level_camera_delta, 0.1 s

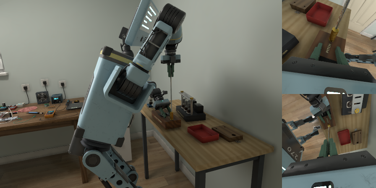R 176 157 1123, 0 100 -1, 98 0 19, 6. L 159 435 1168, 35 59 -73, -90 0 -43, 45. Base. Camera 506, -1 23 97, 100 6 0

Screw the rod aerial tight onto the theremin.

R501500500500500500494 L501506501502500501500 B500500500
